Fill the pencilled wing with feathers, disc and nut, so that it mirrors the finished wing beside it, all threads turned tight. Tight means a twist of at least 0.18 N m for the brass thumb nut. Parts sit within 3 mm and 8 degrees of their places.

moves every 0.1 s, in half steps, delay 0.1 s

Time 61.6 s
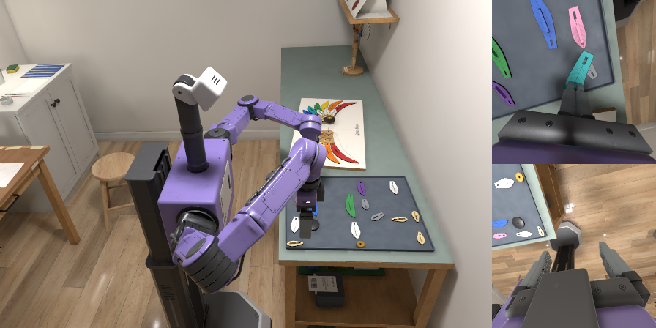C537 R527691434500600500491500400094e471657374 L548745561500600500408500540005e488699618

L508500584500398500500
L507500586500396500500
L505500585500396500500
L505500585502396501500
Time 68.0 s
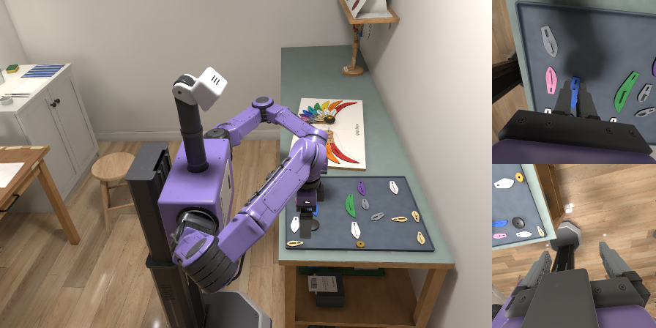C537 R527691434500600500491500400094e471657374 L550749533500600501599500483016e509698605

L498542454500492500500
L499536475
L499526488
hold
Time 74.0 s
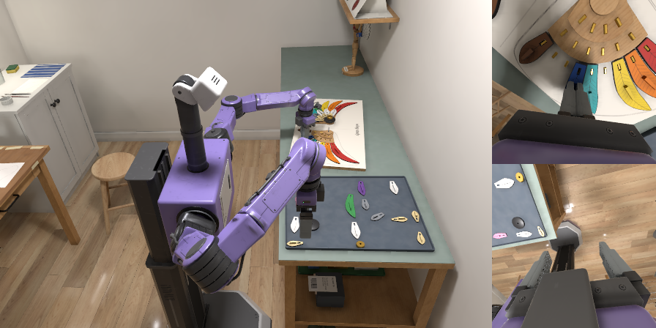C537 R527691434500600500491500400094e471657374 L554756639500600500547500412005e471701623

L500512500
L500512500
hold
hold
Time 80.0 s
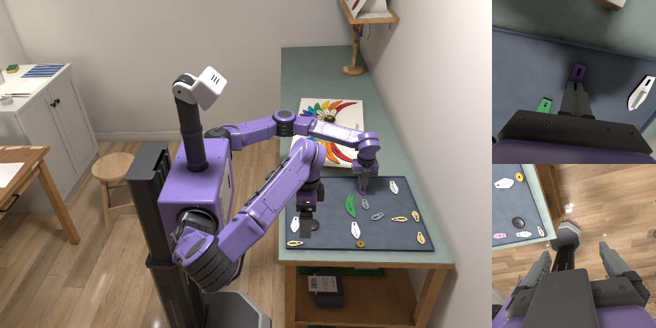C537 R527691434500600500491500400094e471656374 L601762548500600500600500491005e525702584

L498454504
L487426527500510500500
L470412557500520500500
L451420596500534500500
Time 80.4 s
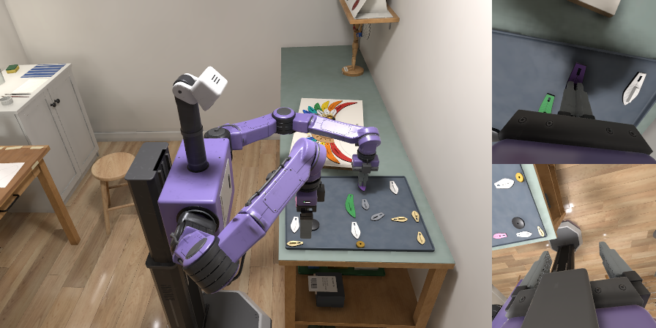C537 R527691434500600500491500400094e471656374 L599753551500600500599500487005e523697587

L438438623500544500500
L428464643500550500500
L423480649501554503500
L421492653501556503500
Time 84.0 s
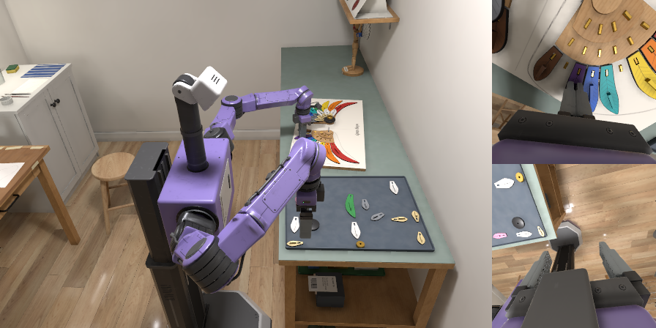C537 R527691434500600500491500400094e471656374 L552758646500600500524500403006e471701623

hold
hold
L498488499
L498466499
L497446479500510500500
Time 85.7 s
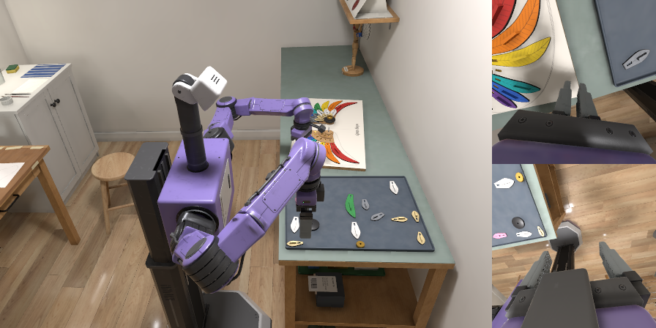C537 R527691434500600500491500400094e471656374 L543746587501600501431501428016e469701623

L472500329499584502500e583470485
L472504333499582502500e593470479
L473512340497580501500e596476471
L476520353497572501500
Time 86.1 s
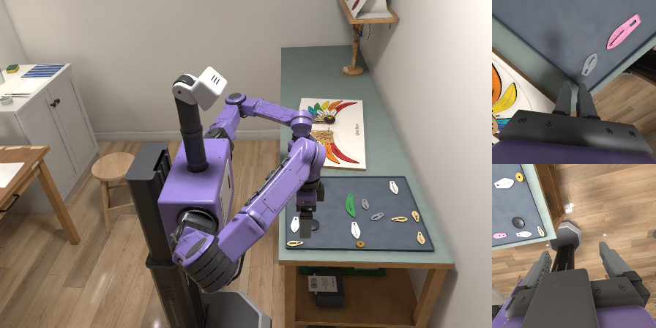C537 R527691434500600500491500400094e471657374 L539746559501600501405501470016e483696620

L479528370497564501500
L483536394497552501500
L486542420497540501500
L491544446497528501500
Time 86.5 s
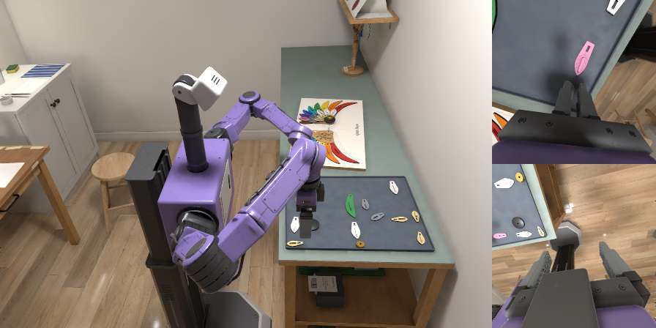C537 R527691434500600500491500400094e471656374 L536750542500600501400501497016e496694614

L493540468
L496530485
hold
hold
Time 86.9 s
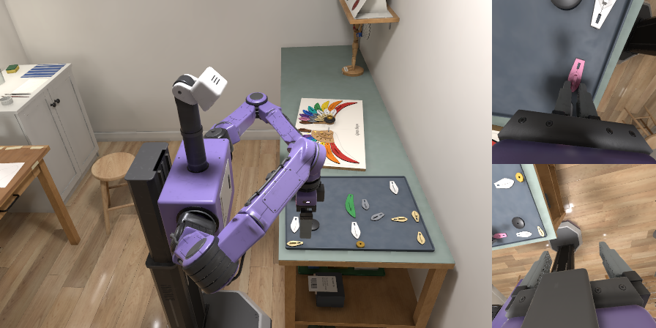C537 R527691434500600500491500400094e471656374 L535756537500600500400500507016e499694612

hold
hold
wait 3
L501510498
L501520498
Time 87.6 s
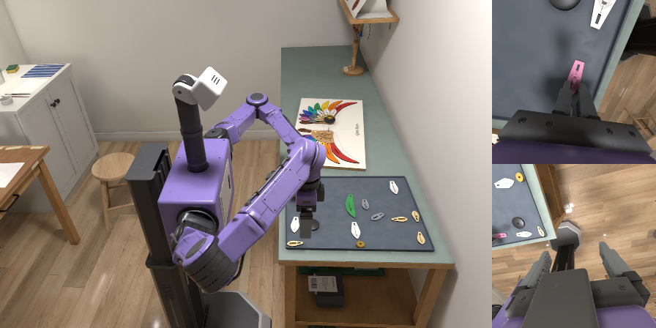C537 R527691434500600500491500400094e471656374 L535757537500600500400500507016e499695612

L501526498
L501524498
L503522499
L500518500
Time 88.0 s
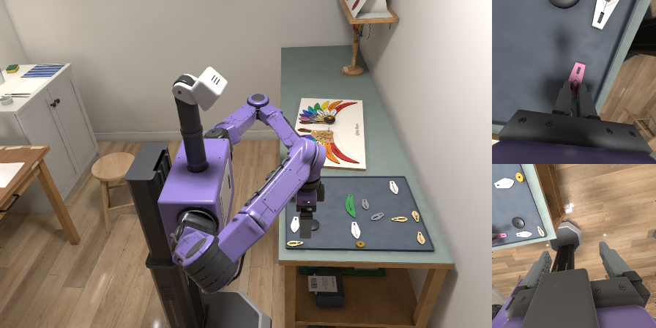C537 R527691434500600500491500400094e471656374 L536761537500600500400500507016e500696612

L500514500
hold
hold
hold
hold
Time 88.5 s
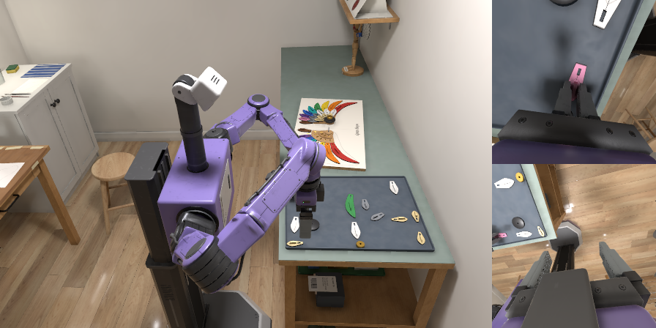C537 R527691434500600500491500400094e471656374 L536762537500600500400500507016e500696612

L500502500500500500485
hold
hold
hold
L500490500
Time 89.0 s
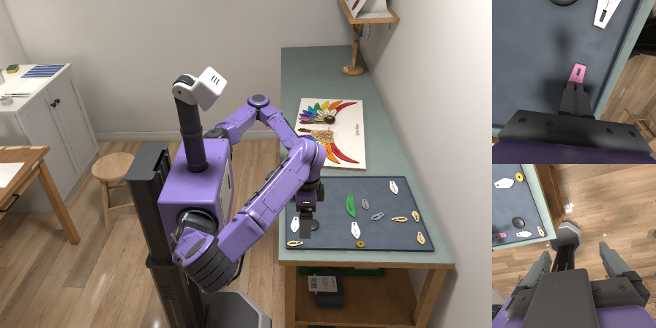C537 R527691434500600500491500400094e471657374 L536762537500600500400500507005e500696612

L500470500
L501442516500494500500
L506418543500482500500
L510416580500468500500
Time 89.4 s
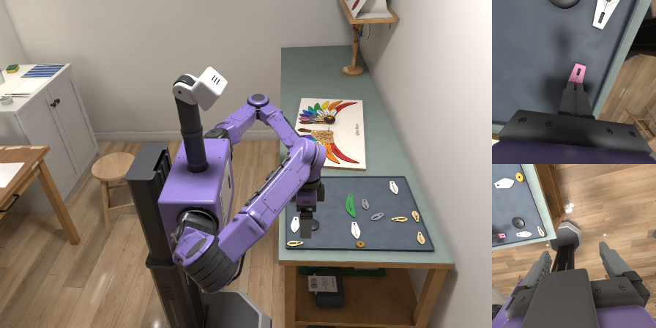C537 R527691434500600500491500400094e471656374 L536755539500600500400500504005e498694613

L513428615500454500500
L517450642500444500500
L519472656501438503500
L520486663501436503500
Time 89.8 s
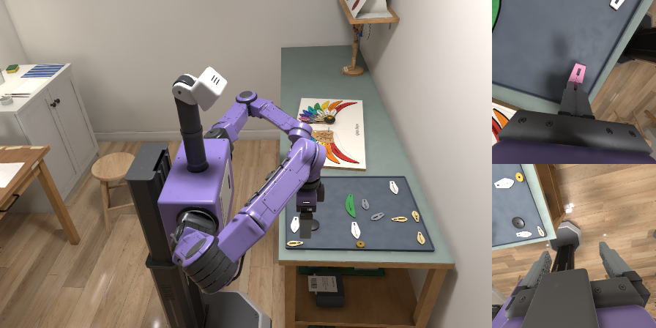C537 R527691434500600500491500400094e471657374 L539745558501600499403500478005e482696620

L519496665502434501500
L519500667502434501500
L518502669502434501500
L520500670502434501500
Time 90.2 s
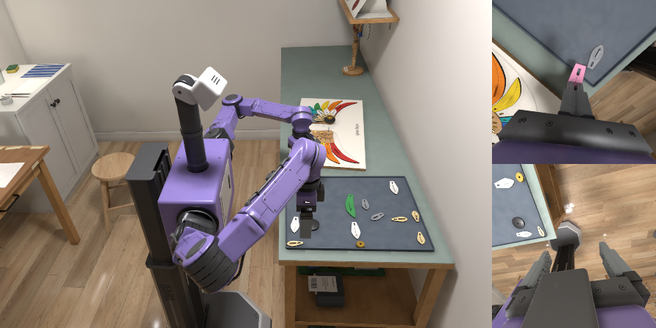C537 R527691434500600500491500400094e471657374 L542745580500600499414500449005e469701623

L520500670502434501500
L521500671502434501500
L521502671502434501500
L520502670503432499500
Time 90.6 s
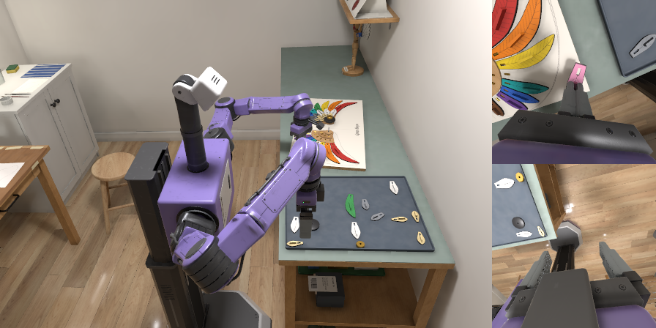C537 R527691434500600500491500400094e471657374 L546744609500600499440499420005e464703624

L520502670503432499500
L519506665503434499500
L519512661502438501500
L518522645502444501500
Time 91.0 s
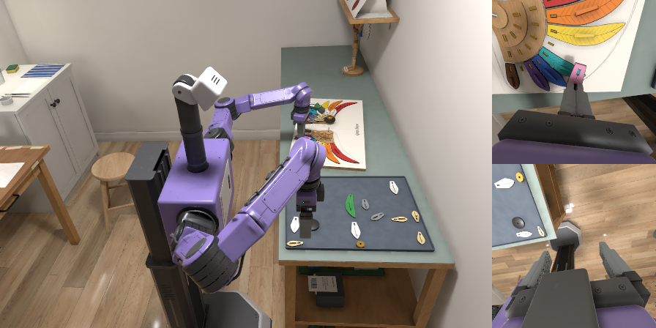C537 R527691434500600500491500400094e471657374 L549745631500600499467499405005e467702623

L516530628504450500500
L513538602504460500500
L509546573504472500500
L506546547503482499500
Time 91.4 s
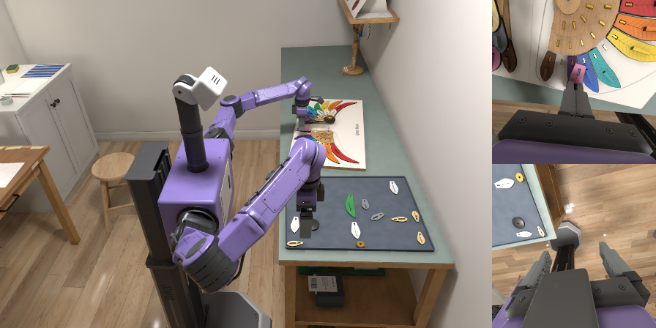C537 R527691434500600500491500400094e471657374 L551750651500600499494499400005e473700623

L503542526
L501530512
hold
hold
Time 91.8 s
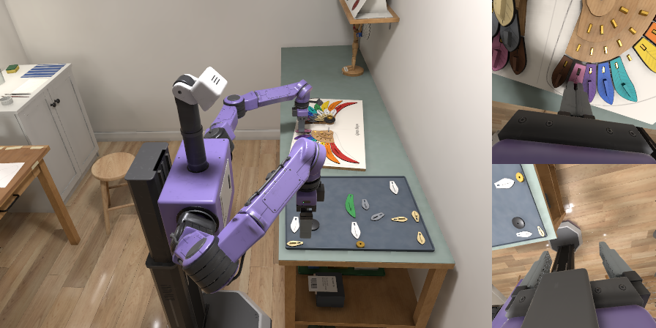C537 R527691434500600500491500400094e471657374 L552756655500600500498500400005e474700623

hold
hold
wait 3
L500504500
L501508498
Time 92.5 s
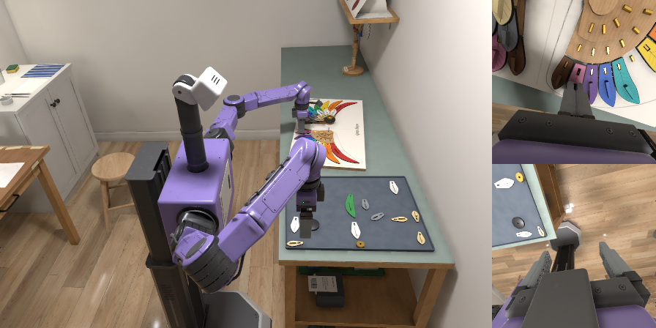C537 R527691434500600500491500400094e471656374 L552756655500600500498500400005e474700623

L501512498
L500512500
hold
L500504500500498500500
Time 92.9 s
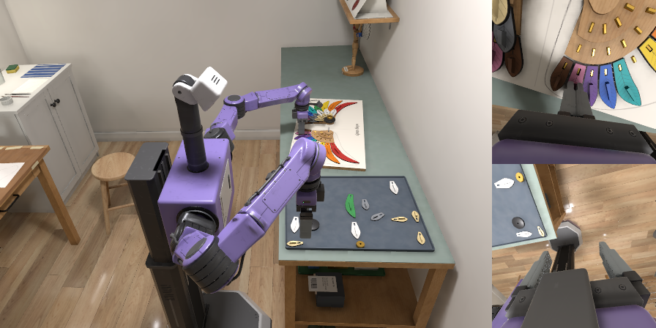C537 R527691434500600500491500400094e471656374 L552758655500600500498500400005e474700623

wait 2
L500500500
hold
L500500500500500500511
hold
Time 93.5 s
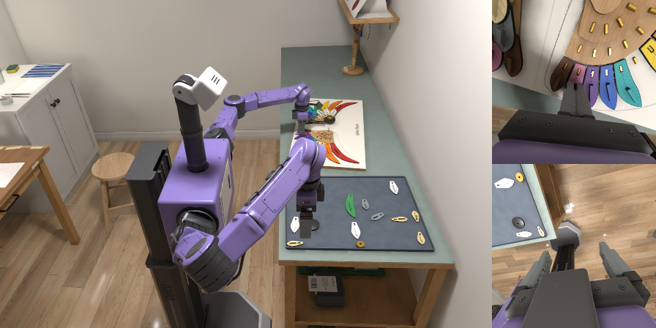C537 R527691434500600500491500400094e471656374 L552758655500600500499500400005e474700622

hold
hold
L500496500
L500478500
L501456494
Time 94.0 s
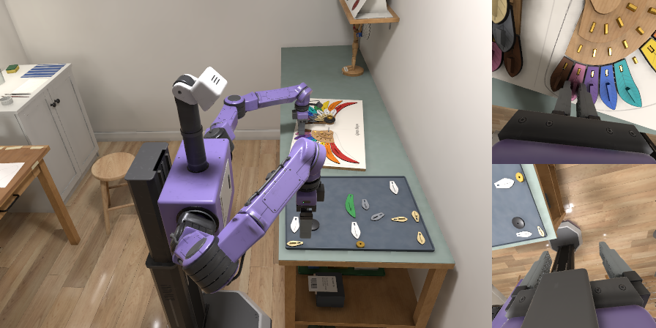C537 R527691434500600500491500400094e471656374 L552758655500600500499500400016e474700622

L509440464500490500500
L517434428500478500500
L529444390500464500500
L535460364500456500500
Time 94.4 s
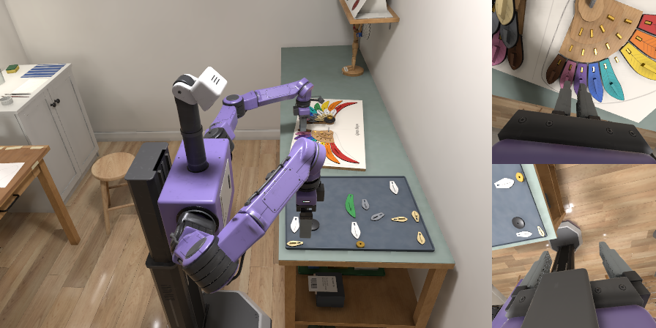C537 R527691434500600500491500400094e471656374 L554749646500600500508500400016e473700623

L539478348500450500500
L537490342499448502500
L539496339499446502500
L539498339497446501500e545488491
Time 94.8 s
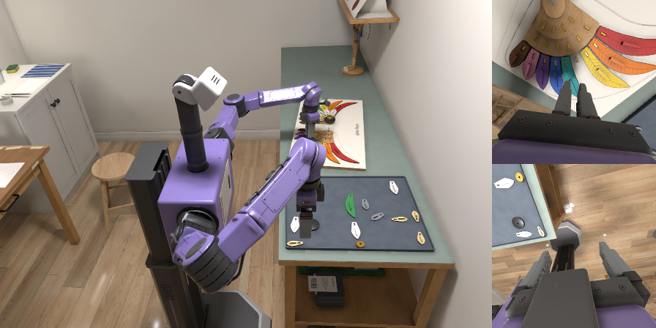C537 R527691434500600500491500400094e471656374 L561746619500600501538501407016e476698622

L540500337498446499500e555486487
L540502337498448499500e562488482
L540502337498448499500
L539502334498448499500
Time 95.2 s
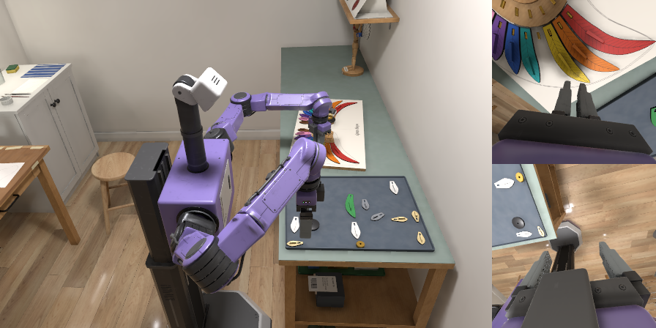C537 R527691434500600500491500400094e471657374 L566746598500600501560500420016e485696619

L540502337498448499500
L540500337498446499500
L540500337498446499500
L540500337498446499500
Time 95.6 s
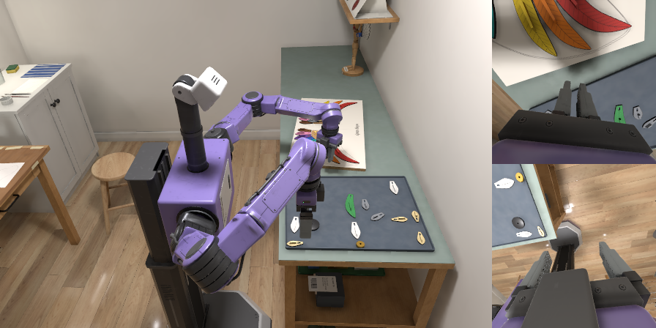C537 R527691434500600500491500400094e471657374 L572746572500600500580500440016e498693613

L540500337500448500500e599500424
L539502339500448500500e597502416
L538508345498450499500e589508412
L535514355498452499500e579508412
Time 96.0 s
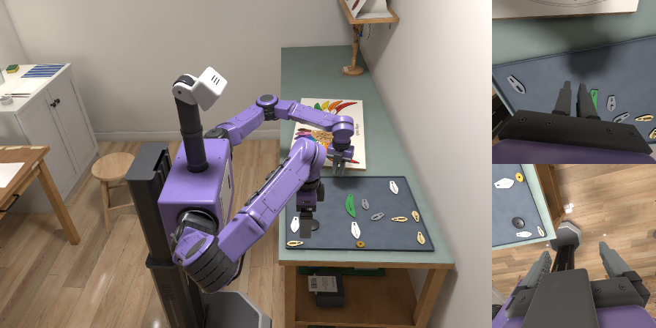C537 R527691434500600500491500400094e471656374 L579746545500600501594500467016e513693600

L531522373498458499500e568514415
L527530391498464499500e554522426
L521538417498472499500
L516542439498480499500
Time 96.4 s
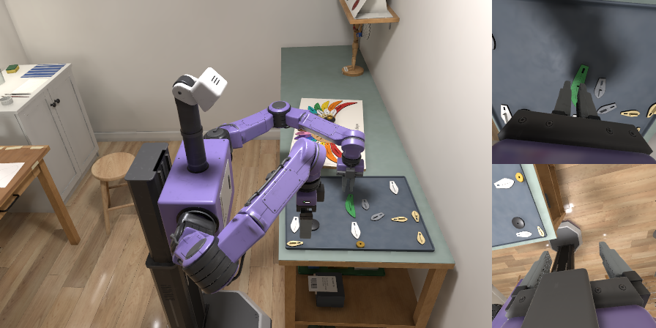C537 R527691434500600500491500400094e471657374 L582750529500600500599500484016e523695588

L509540462
L505534480500494500500
hold
L501512498
